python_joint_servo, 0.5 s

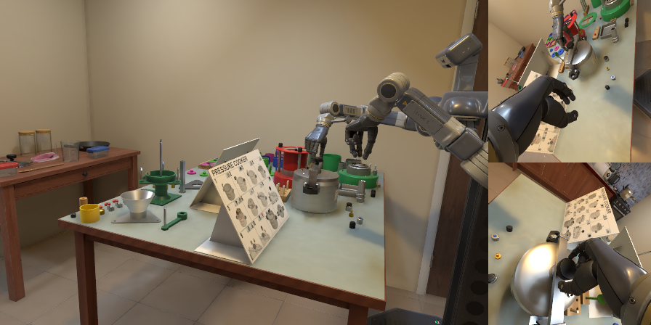R joints 24 94 -86 77 105 -60 -21, 533 13 219, 0 0 -100, 32 95 0, 36, tips 15 12 124, 15 82 126, 6 43 74, -10 40 66, -22 39 59. L joints 90 84 -54 101 115 -97 -33, 359 351 312, 0 0 -100, -62 79 0, 21, tips 15 -29 124, 24 -65 125, 6 -65 126, -10 -40 66, -22 -39 60. Torso joints 563. Base. Camera 368 1457 493, 32 -92 -21, -94 -33 4
right.servo_j([0.420, 1.635, -1.492, 1.339, 1.838, -1.055, -0.374])
right.gripper.move(0.036)
right.move_thumb(0.015, 0.012, 0.124)
right.move_index(0.015, 0.082, 0.126)
right.move_middle(0.006, 0.043, 0.074)
right.move_ring(-0.010, 0.040, 0.066)
right.move_little(-0.022, 0.039, 0.059)
left.servo_j([1.576, 1.471, -0.936, 1.767, 2.007, -1.689, -0.581])
left.gripper.move(0.021)
left.move_thumb(0.015, -0.029, 0.124)
left.move_index(0.024, -0.065, 0.125)
left.move_middle(0.006, -0.065, 0.126)
left.move_ring(-0.010, -0.040, 0.066)
left.move_little(-0.022, -0.039, 0.060)
torso.move(0.563)
base.move(0.000, 0.000, 0.000)

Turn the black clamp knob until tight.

right.servo_j([0.076, 1.587, -1.369, 0.690, 2.074, -1.717, -1.533])
right.move_little(-0.021, 0.039, 0.059)
left.servo_j([1.578, 1.477, -0.934, 1.766, 2.014, -1.689, -0.581])
left.move_ring(-0.010, -0.040, 0.065)
left.move_little(-0.021, -0.039, 0.059)
torso.move(0.561)
